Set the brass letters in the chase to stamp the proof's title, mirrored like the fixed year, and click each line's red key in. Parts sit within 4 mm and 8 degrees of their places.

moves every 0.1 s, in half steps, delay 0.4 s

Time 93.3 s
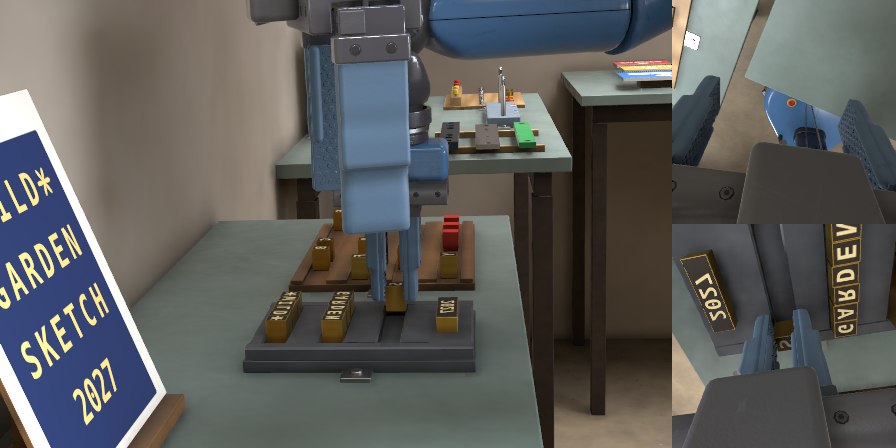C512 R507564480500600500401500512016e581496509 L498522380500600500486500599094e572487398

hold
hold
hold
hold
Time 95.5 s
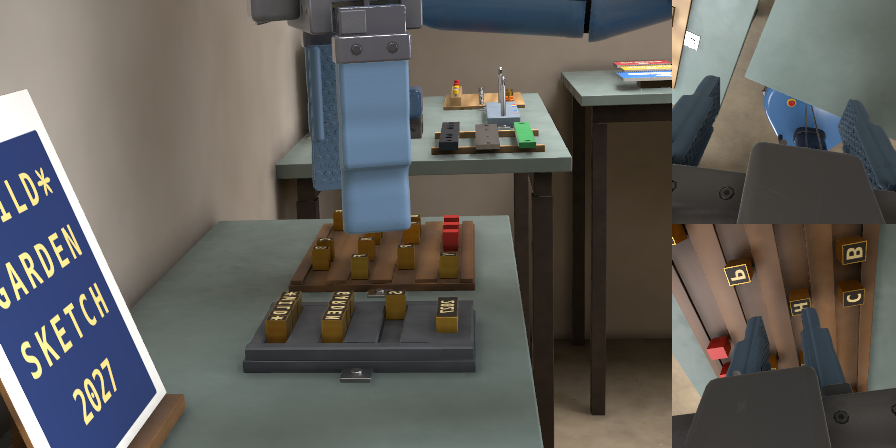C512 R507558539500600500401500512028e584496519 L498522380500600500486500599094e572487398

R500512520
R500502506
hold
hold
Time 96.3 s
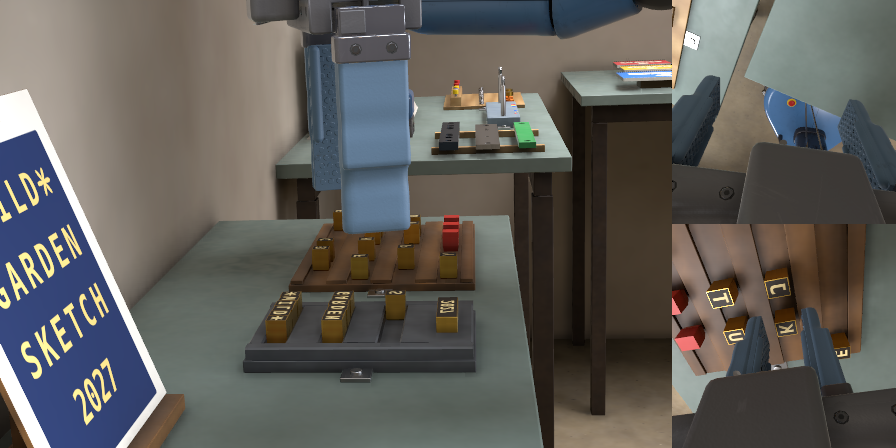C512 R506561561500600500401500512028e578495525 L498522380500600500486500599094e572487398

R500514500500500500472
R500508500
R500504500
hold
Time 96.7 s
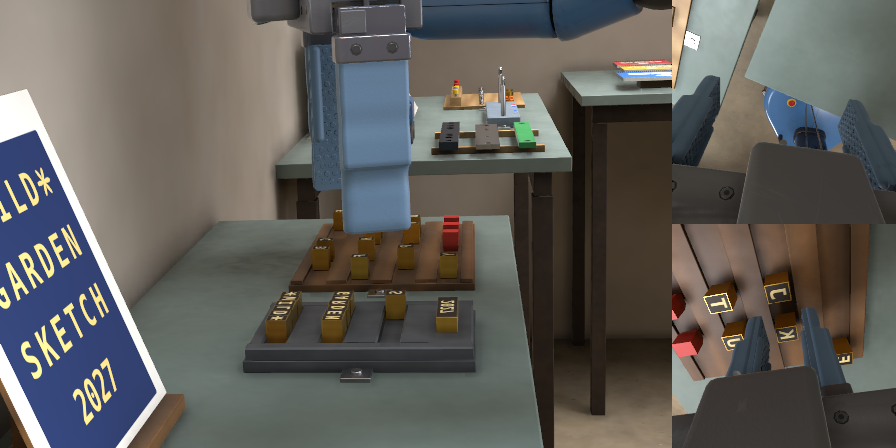C512 R506563561500600500401500512028e577495525 L498522380500600500486500599094e572487398

hold
hold
hold
hold
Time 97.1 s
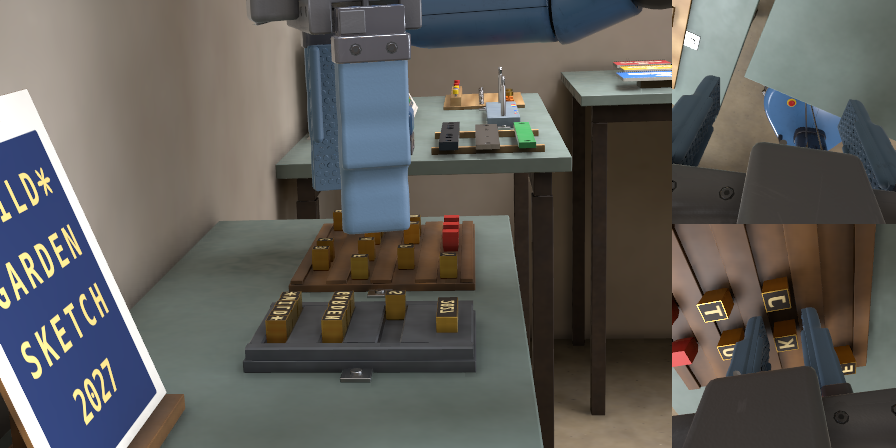C512 R506566561500600500401500512028e577494526 L498522380500600500486500599094e572487398

hold
R500480500
R500458494
R501450468
R501454440
R499470414
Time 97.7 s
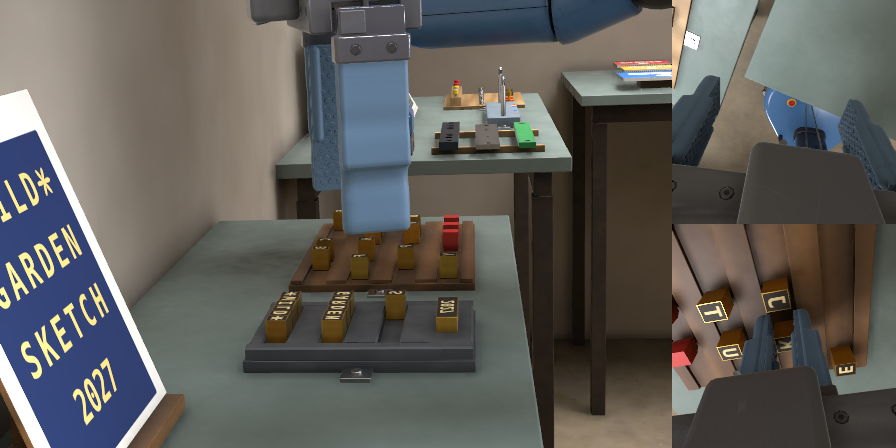C512 R506566561500600500401500512016e577494526 L498522380500600500486500599094e572487398

R501490396
R499498392
R499500392
R501500390
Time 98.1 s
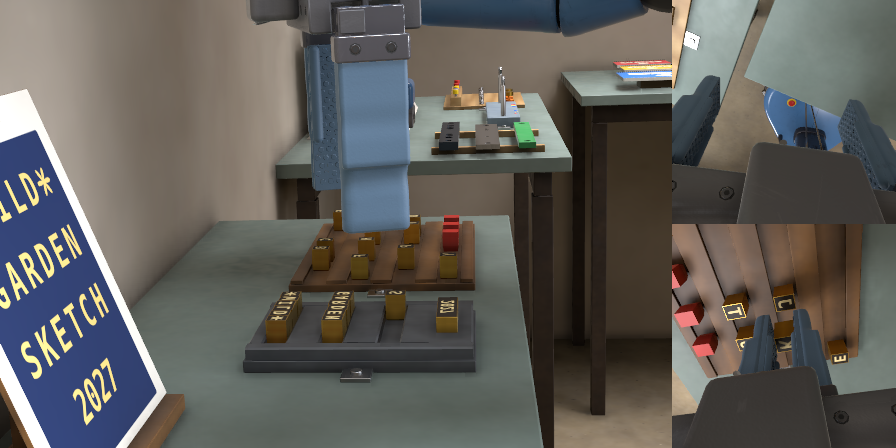C512 R506556554500600501401499512016e580495523 L498522380500600500486500599094e572487398

R501500390
R499500392
R499500390
R499500390
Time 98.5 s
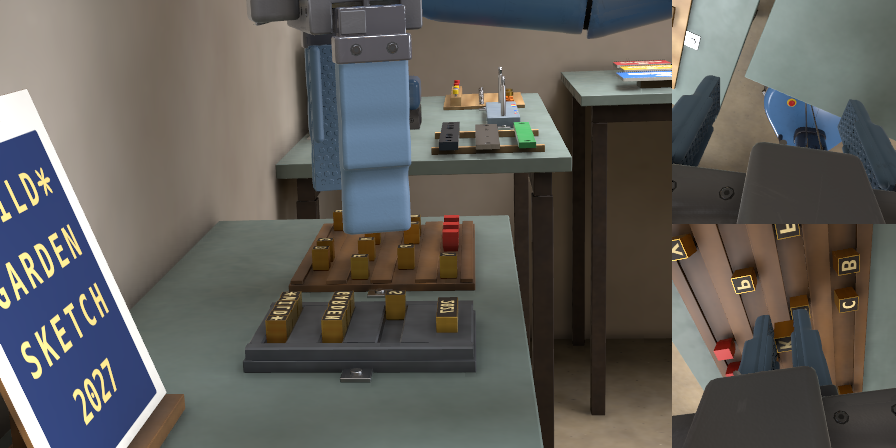C512 R506555530500600501401500512016e585497517 L498522380500600500486500599094e572487398

R499500392
R498502398
R498504405
R500512428
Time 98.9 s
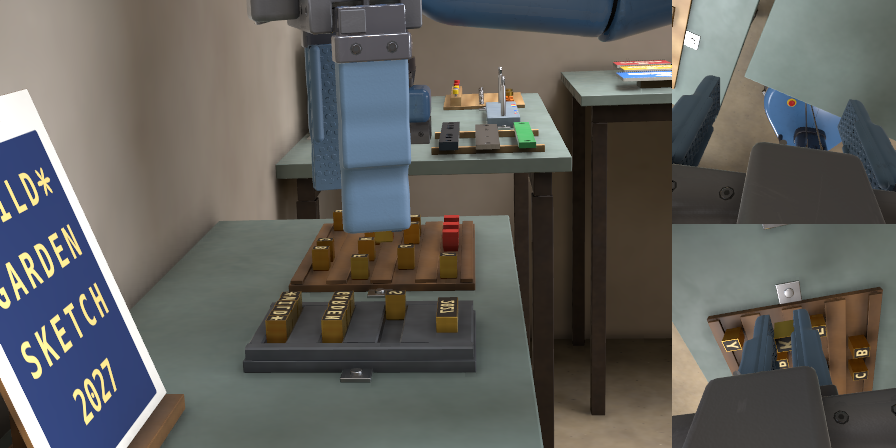C512 R506555506500600501401500512016e586497514 L498522380500600500486500599094e572487398

R500516452
R500510476
R499502492498500500500
hold
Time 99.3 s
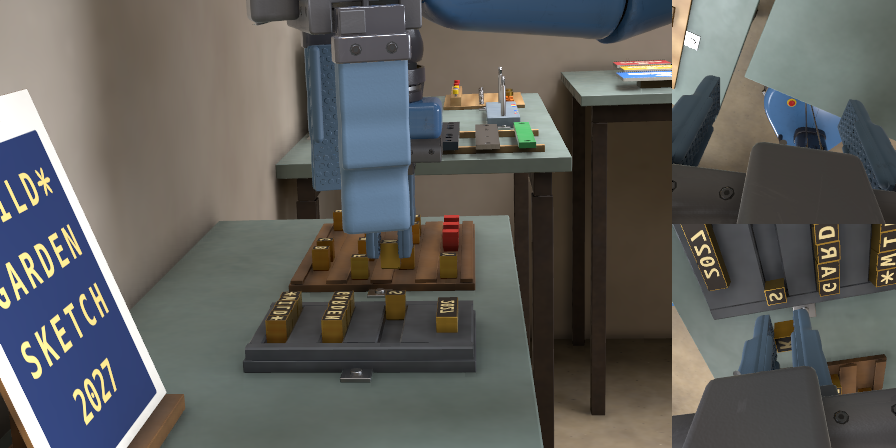C512 R507555483500600501401500512016e582496510 L498522380500600500486500599094e572487398

hold
R500516502
R500532502
R500530502500500502500
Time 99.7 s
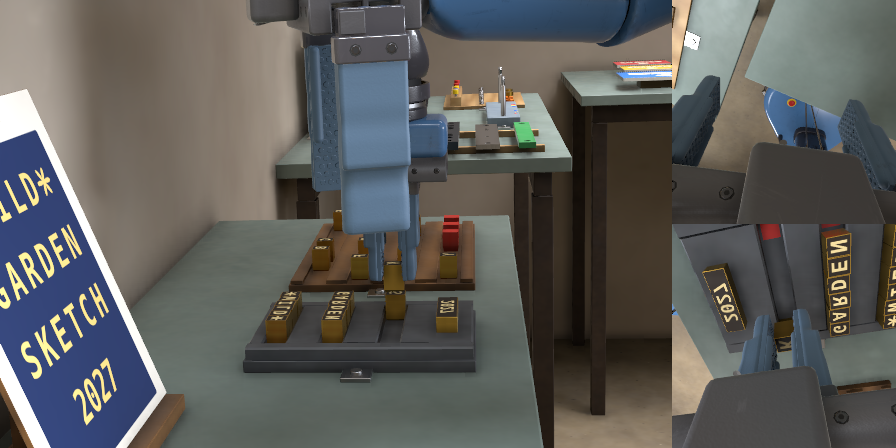C512 R507558476500600500401500512016e580495508 L498522380500600500486500599094e572487398

R500520502
R502514502
R500510502500500500512
R500506502
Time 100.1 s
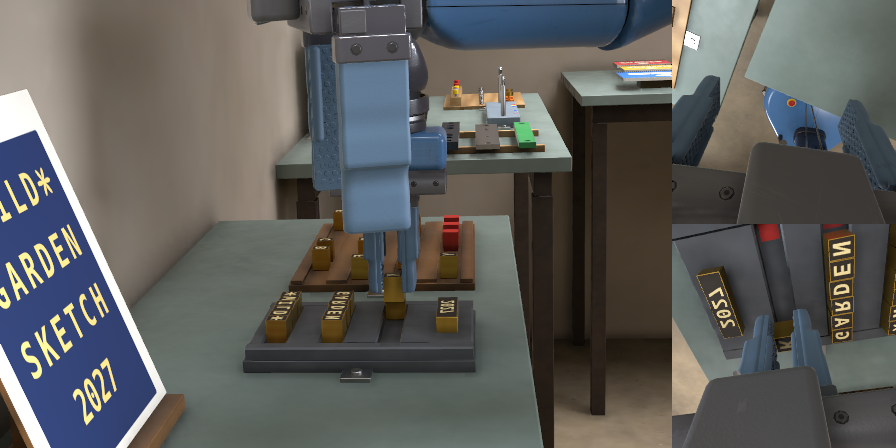C512 R507561477500600500401500512016e580495508 L498522380500600500486500599094e572487398

hold
hold
hold
hold
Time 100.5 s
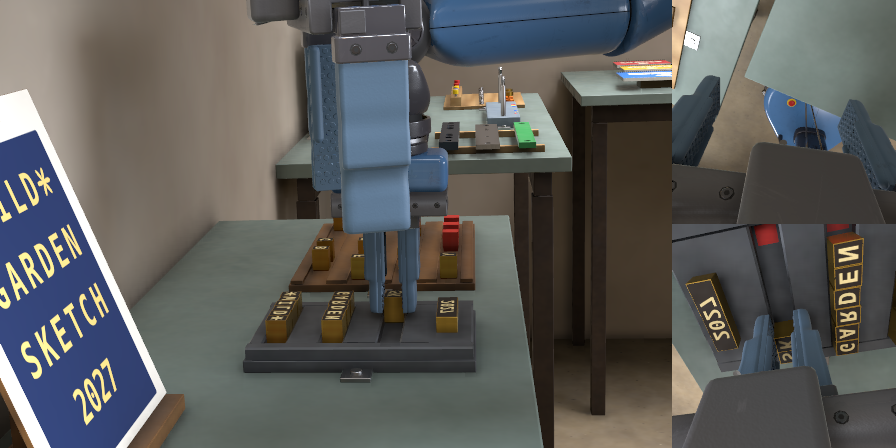C512 R507565477499600500401499512016e580495508 L498522380500600500486500599094e572487398

hold
hold
R500482502
R499464512
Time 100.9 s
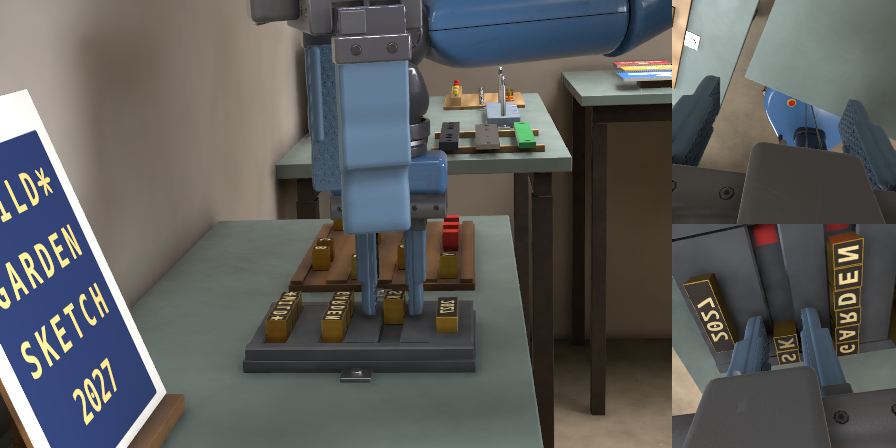C512 R507565477499600500401500512028e580495508 L498522380500600500486500599094e572487398

R497462540
R492470568
R491484590
R492496602
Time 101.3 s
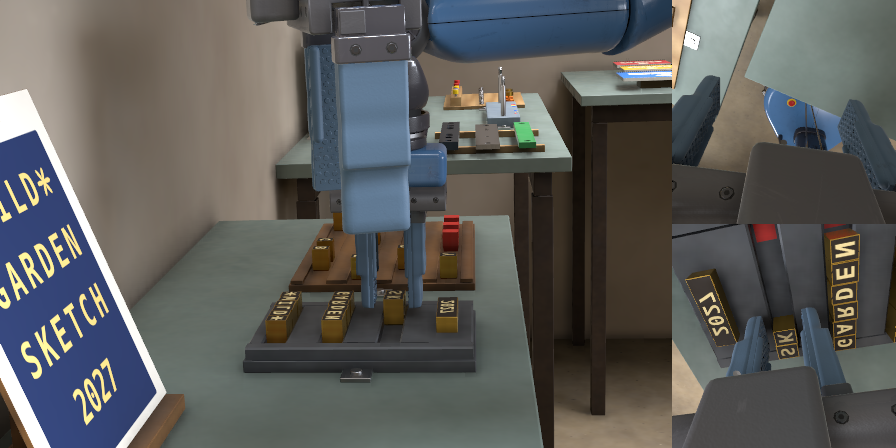C512 R506563478499600500401499512028e580495508 L498522380500600500486500599094e572487398

R489500605
R489500605
R492500604
R491500606
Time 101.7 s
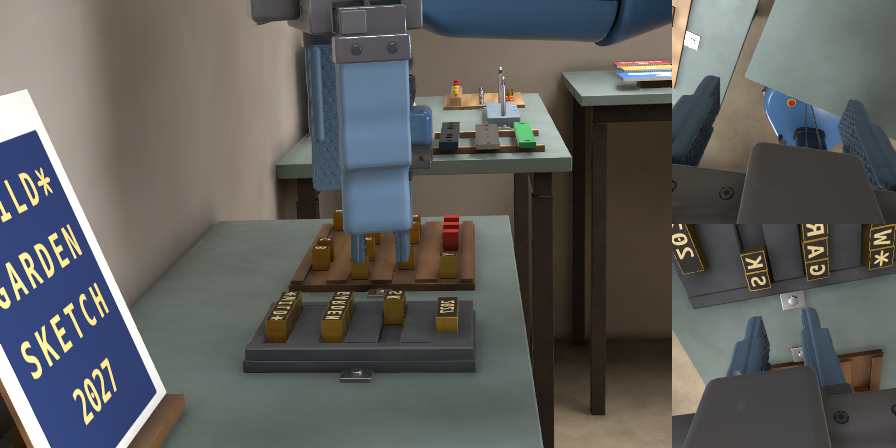C512 R505557494499600499401500512028e583496511 L498522380500600500486500599094e572487398

R489500605
R487500605
R489500605
R489500605
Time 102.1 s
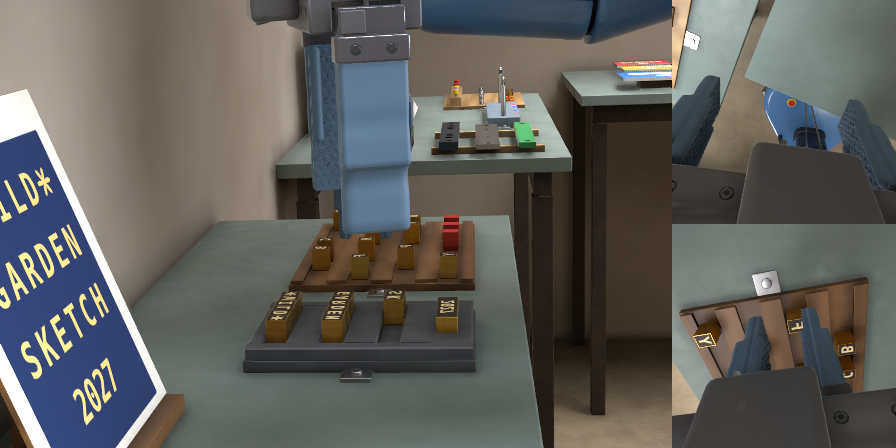C512 R502557517500600499401500512028e583496515 L498522380500600500486500599094e572487398

R489500605
R489498605
R490502600
R491506588
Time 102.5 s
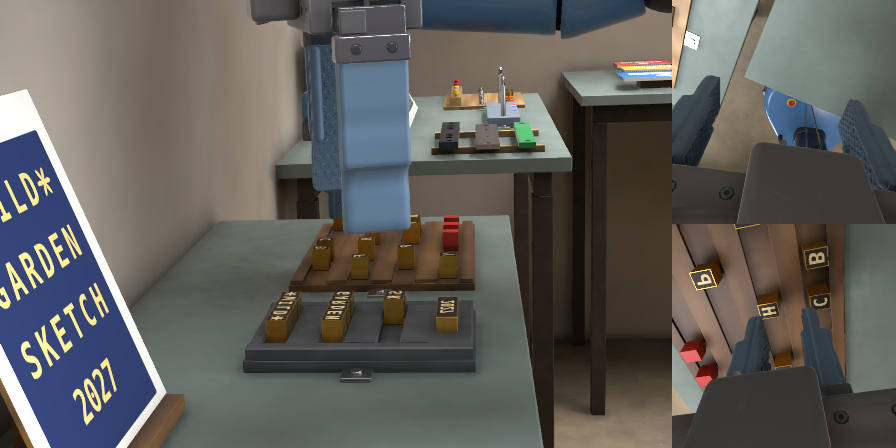C512 R500558541500600499401500512028e578495520 L498522380500600500486500599094e572487398

R492512568
R496516544
R498510522
R500502506
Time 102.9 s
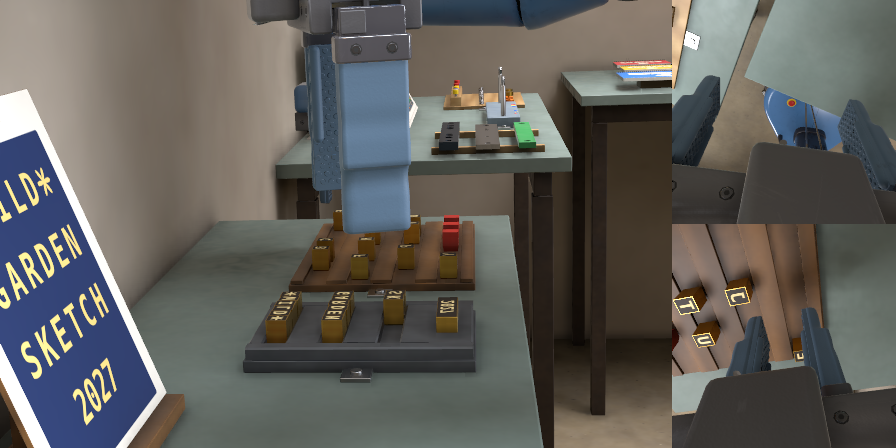C512 R497558563499600499401500512028e570492528 L498522380500600500486500599094e572487398

hold
hold
R500512496
R500522496
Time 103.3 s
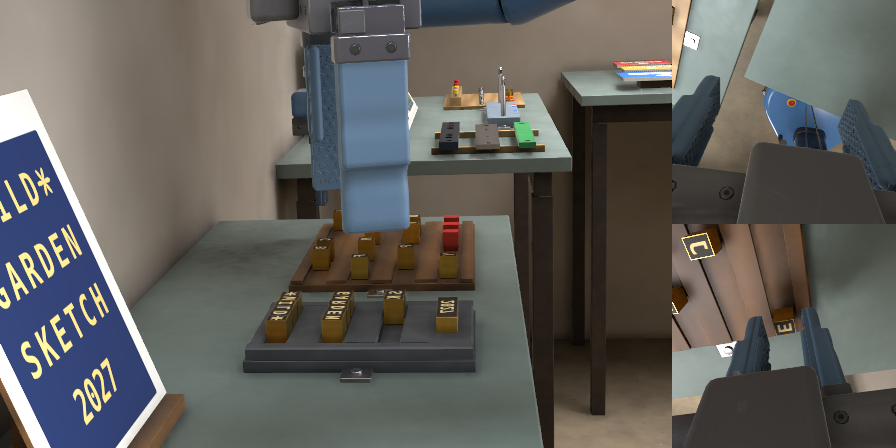C512 R496561572499600499401500512028e565490533 L498522380500600500486500599094e572487398

R500520498
R500514498500500498472
R500508500
R500504500
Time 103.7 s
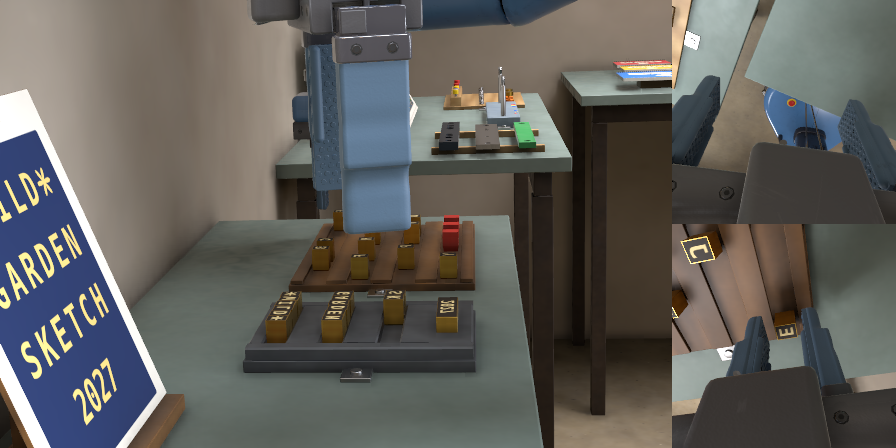C512 R496563571500600500401500512028e565490533 L498522380500600500486500599094e572487398

hold
R500500500
hold
hold
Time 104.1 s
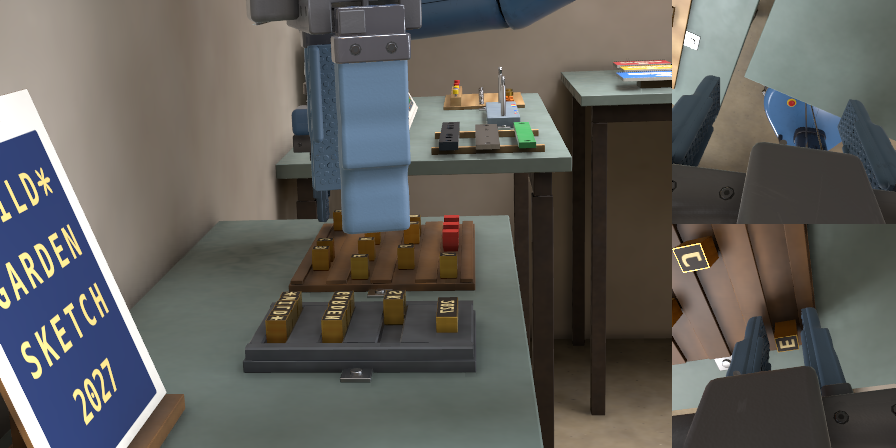C512 R496566571500600500401501512022e564489534 L498522380500600500486500599094e572487398

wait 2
R500480498
R500460494
R502452474
R506452448
R508468422
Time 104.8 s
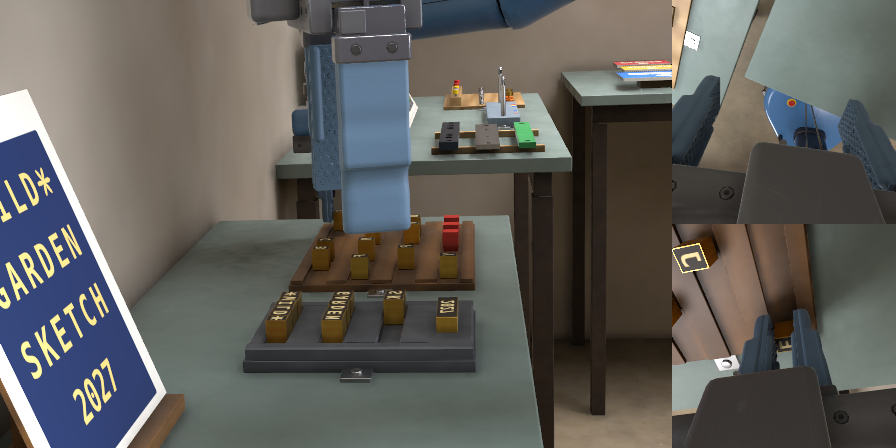C512 R496566571500600500401501512016e564489534 L498522380500600500486500599094e572487398

R508488406
R508500400
R510502400
R510500400
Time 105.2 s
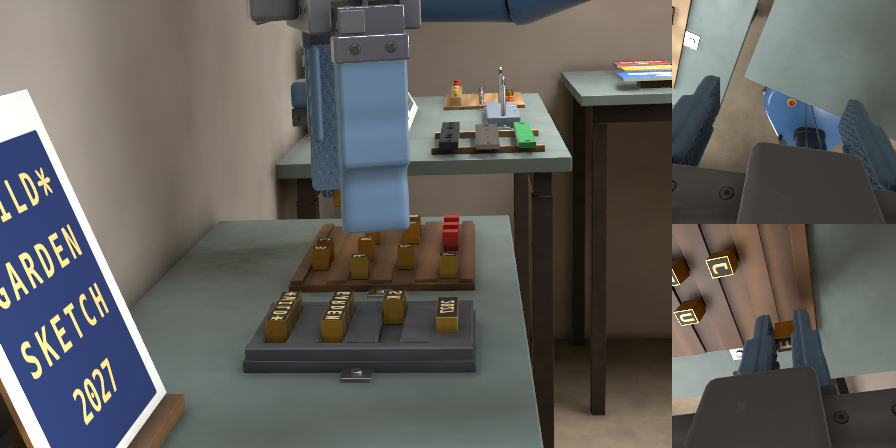C512 R497556565500600500401500512016e568491530 L498522380500600500486500599094e572487398

R508500402
R508500400
R510500400
R510498400
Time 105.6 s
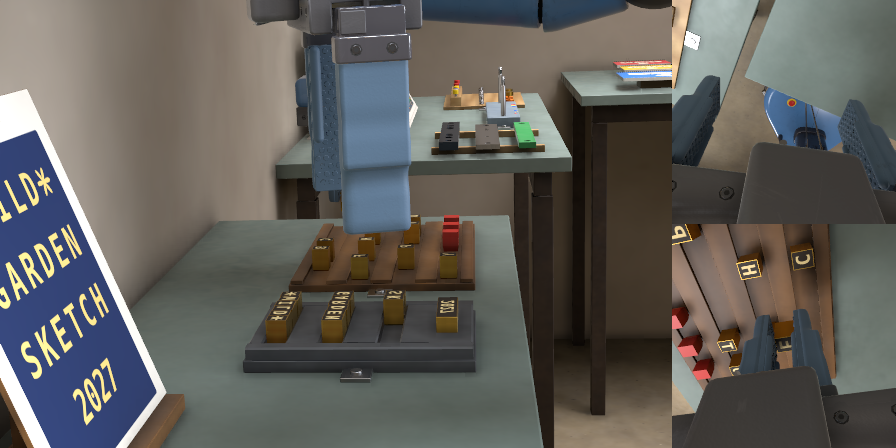C512 R499555543500600500401500512016e576494522 L498522380500600500486500599094e572487398

R510500400
R508500400
R508500400
R508500400
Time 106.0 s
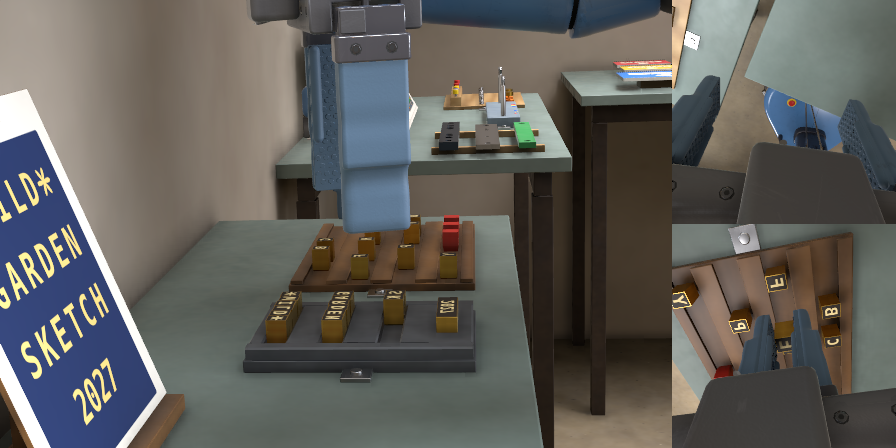C512 R501555521500600500401500512016e581496516 L498522380500600500486500599094e572487398

R506500402
R506500408
R507504416
R505512434
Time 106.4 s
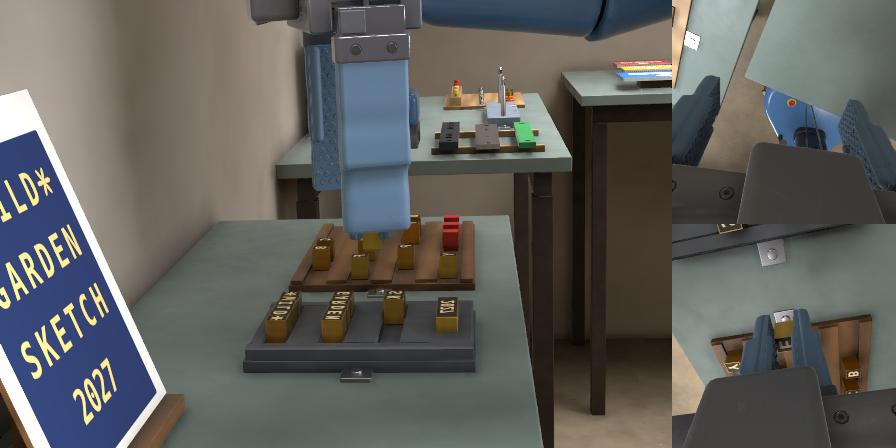C512 R504555499500600500401500512016e582496512 L498522380500600500486500599094e572487398

R503516458
R502510480
hold
hold
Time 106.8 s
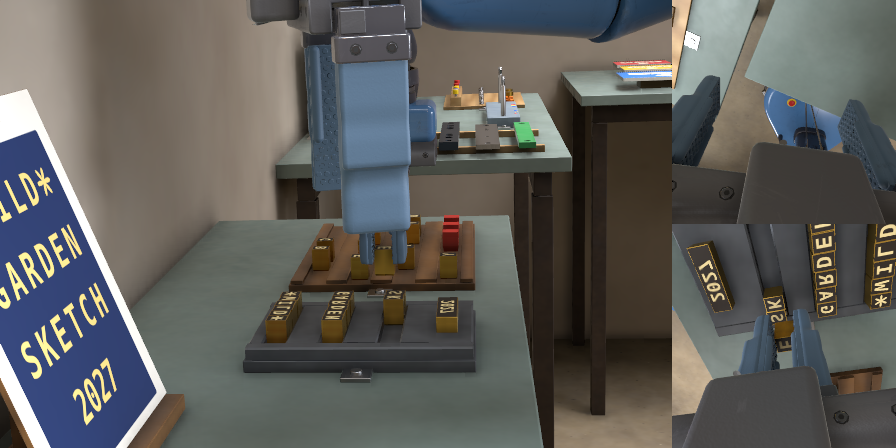C512 R505555478500600500401500512016e579495508 L498522380500600500486500599094e572487398

hold
hold
R502504502
R504510502
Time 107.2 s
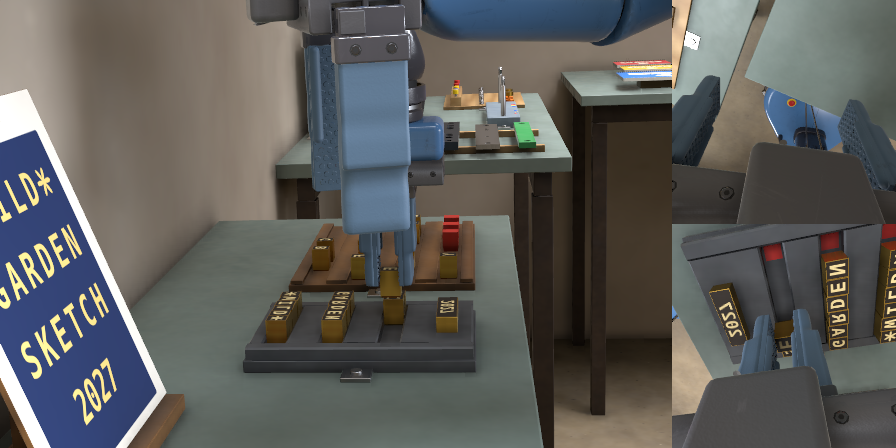C512 R506558472500600500401500512016e578495506 L498522380500600500486500599094e572487398

R504518502
R502522502
R500522500
R500518500
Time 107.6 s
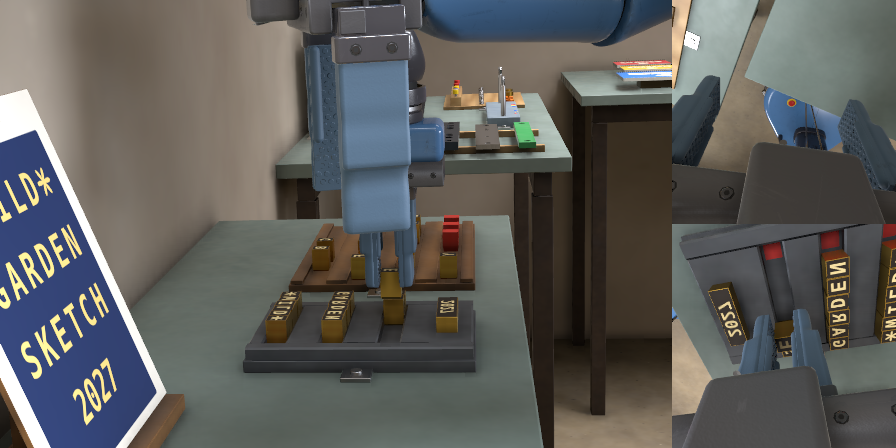C512 R506558473500600500401500512016e578495506 L498522380500600500486500599094e572487398

R500514500
R502512502500502500512
hold
hold
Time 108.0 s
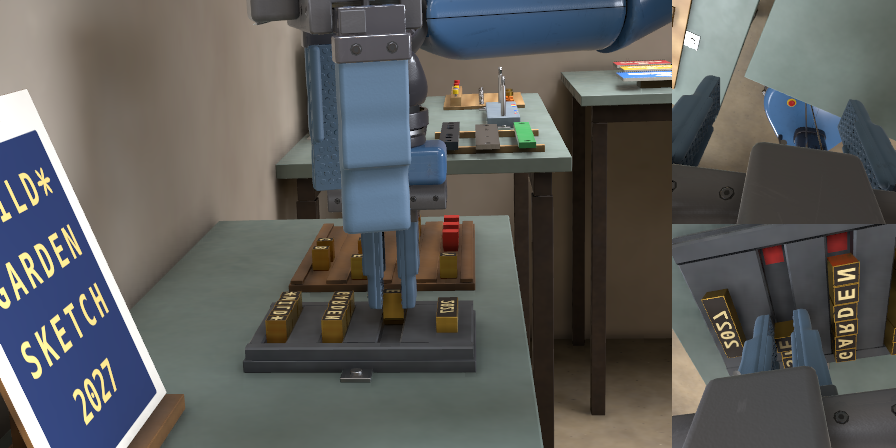C512 R506563473501600500401501512016e578495506 L498522380500600500486500599094e572487398

hold
hold
hold
hold
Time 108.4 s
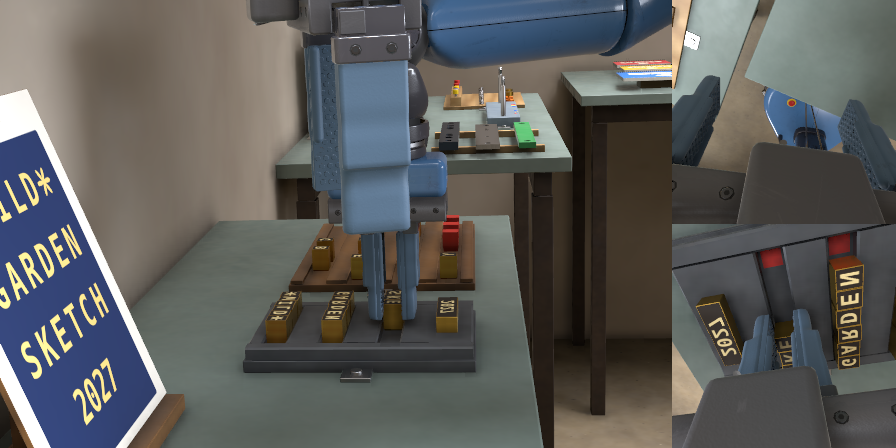C512 R506565473500600500401500513016e578495506 L498522380500600500486500599094e572487398

hold
R500482502
R503466508
R507464535
R511472563
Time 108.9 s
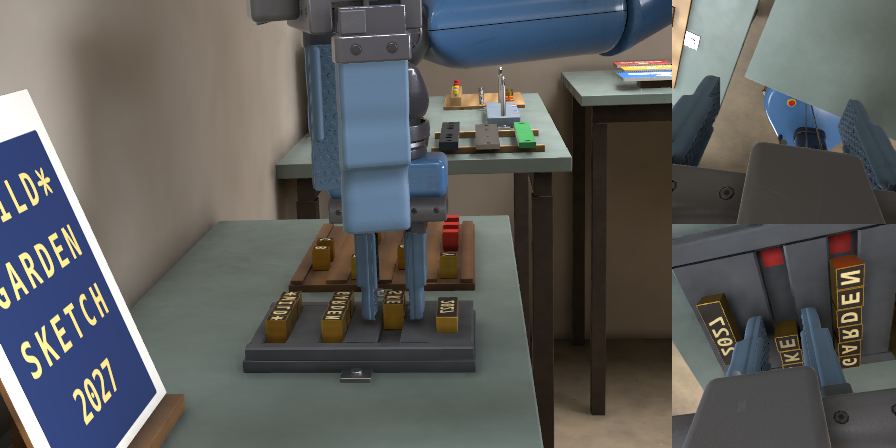C512 R506565473500600500401500513028e578495506 L498522380500600500486500599094e572487398

R511484583
R512494595
R514500599
R514500597
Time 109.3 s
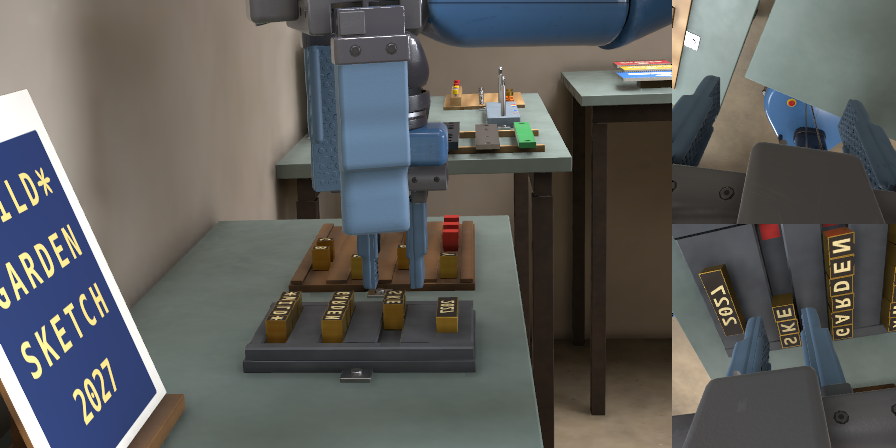C512 R507559479500600500401500513028e580495508 L498522380500600500486500599094e572487398

R512500597
R512500599
R514500599
R514500599
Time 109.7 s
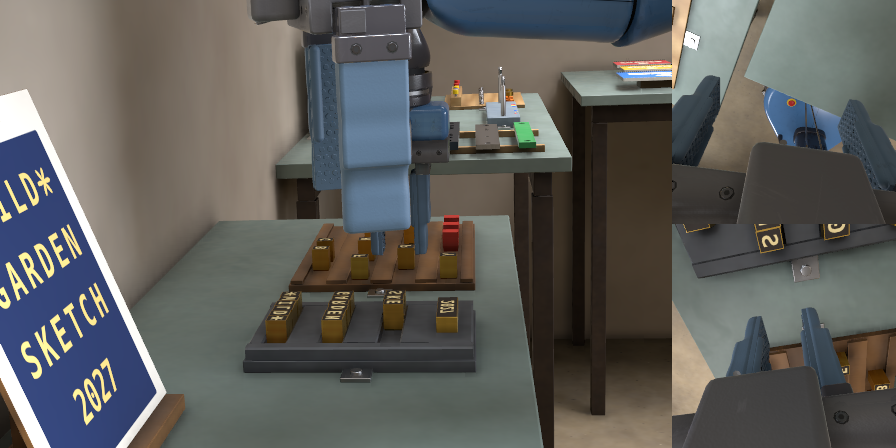C512 R510557500500600499401501513028e588497513 L498522380500600500486500599094e572487398

R512500599
R512500597
R512504593
R511508585
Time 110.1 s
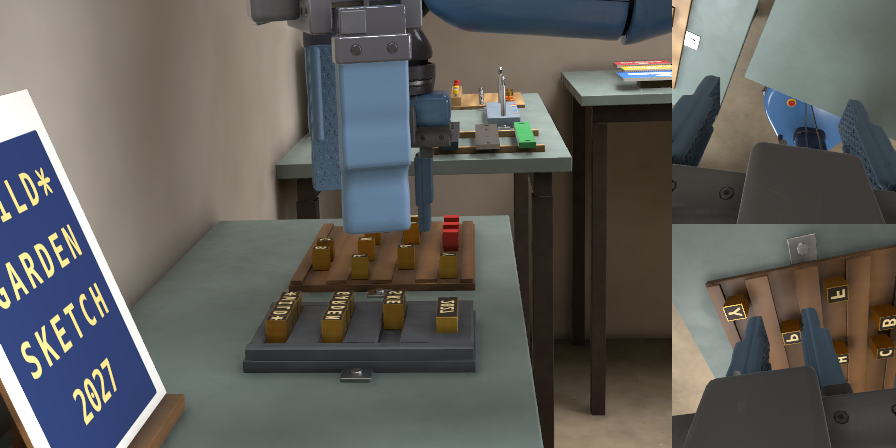C512 R513557522500600499401500513028e592497516 L498522380500600500486500599094e572487398

R507512565
R505516543
R502512520
hold
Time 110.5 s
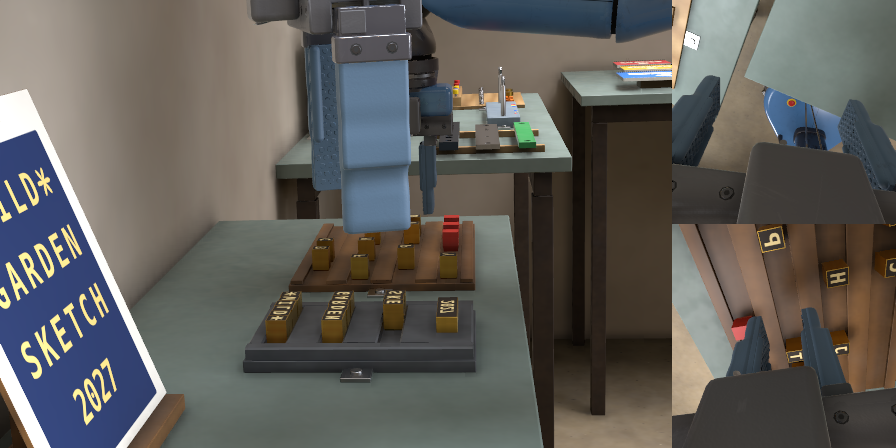C512 R515558543500600499401500513028e591497517 L498522380500600500486500599094e572487398

hold
hold
hold
R500512500
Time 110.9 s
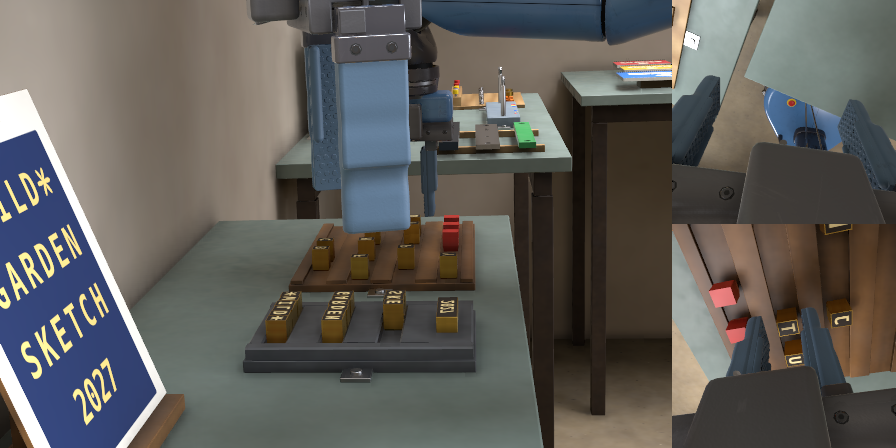C512 R516561551500600499401500513028e589497519 L498522380500600500486500599094e572487398

R498524500
R498522500500498502500
R498514500500498502472
R500508500
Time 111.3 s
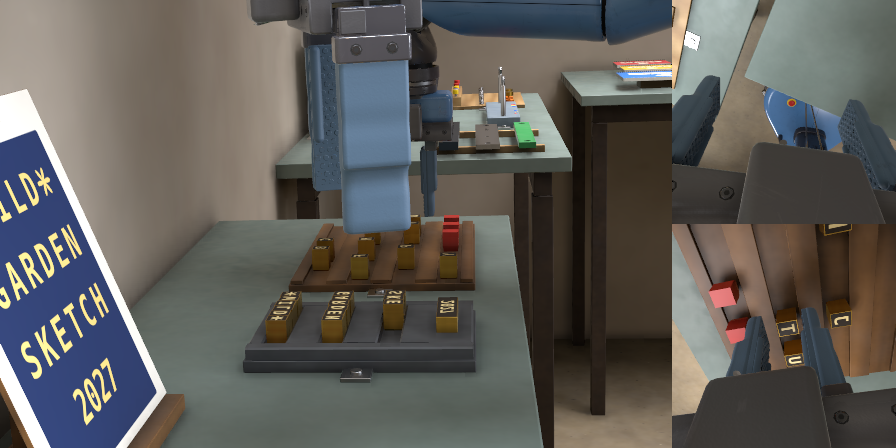C512 R516561550500600500401500513028e589497519 L498522380500600500486500599094e572487398

R500504500
hold
hold
hold
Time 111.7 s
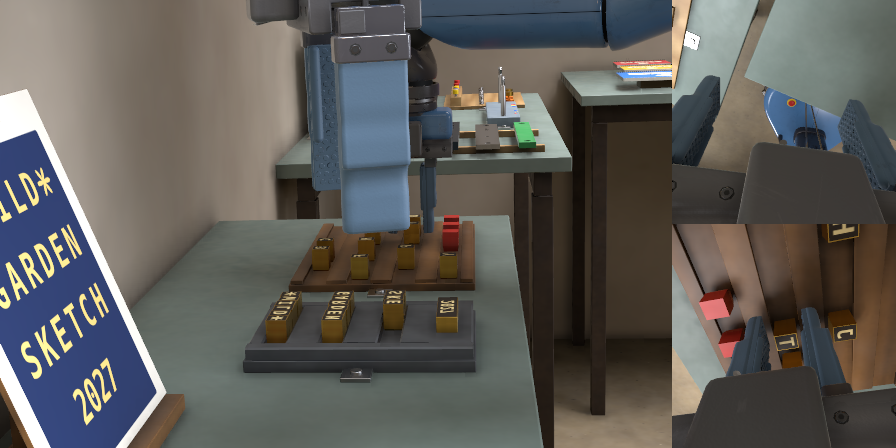C512 R516565550500600500401500512028e589497519 L498522380500600500486500599094e572487398

hold
R500480500
R500458494
R496450472
R493454443
R489472417
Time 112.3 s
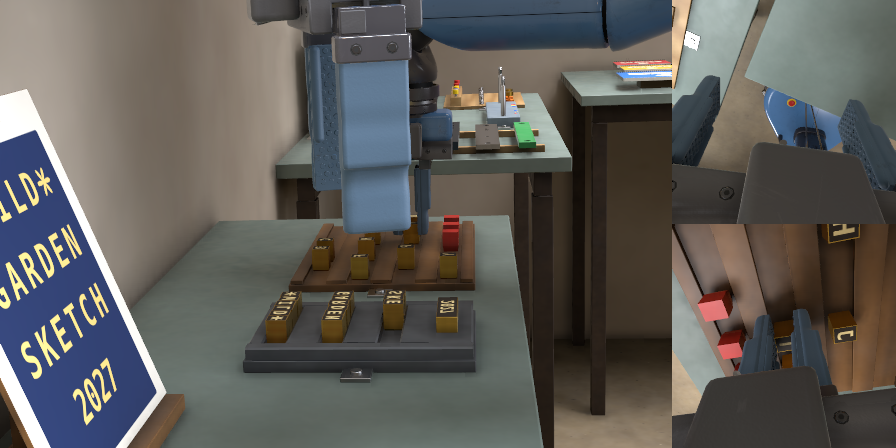C512 R516566550500600500401500512016e589497519 L498522380500600500486500599094e572487398

R486490401
R487498395
R487500395
R487500395
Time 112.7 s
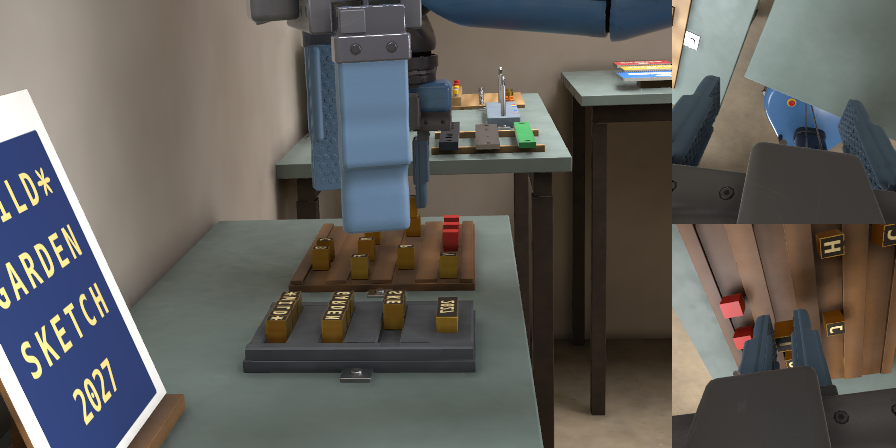C512 R515556544500600500401500512016e591497518 L498522380500600500486500599094e572487398

R485500394
R485500392
R485500392
R485500392
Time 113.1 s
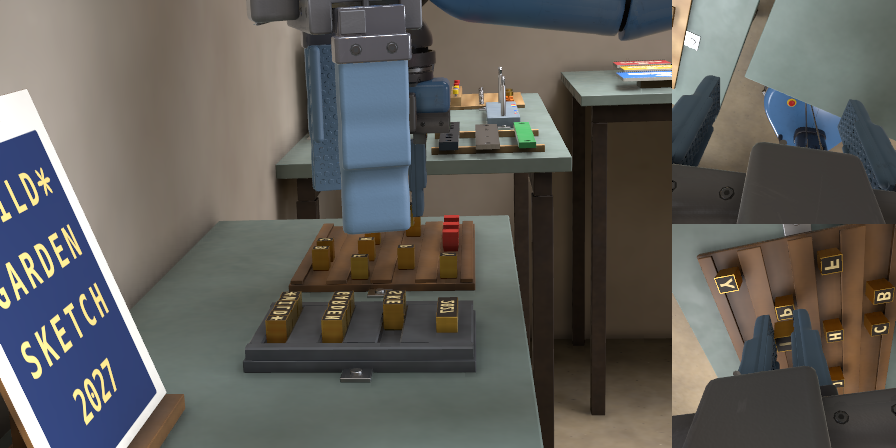C512 R512555521500600501401500512016e592497516 L498522380500600500486500599094e572487398

R485500394
R486502401
R487506411
R490512431
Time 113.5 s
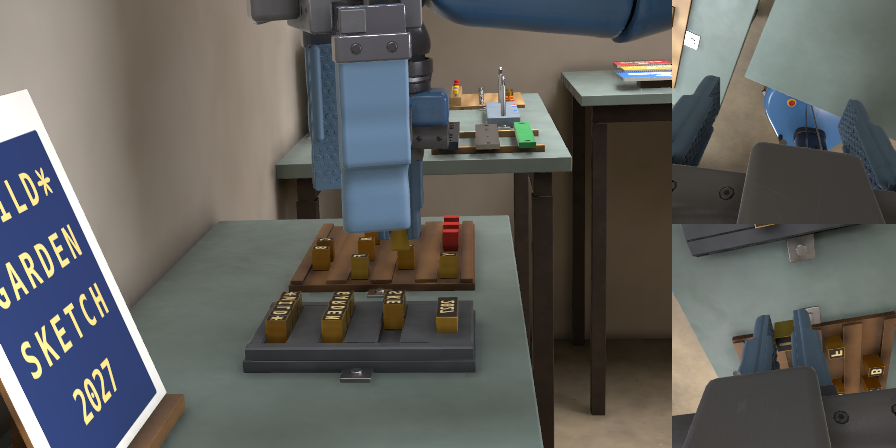C512 R509555498500600500401500512016e588497513 L498522380500600500486500599094e572487398

R492514453
R496510478
R498502494500500500500
hold
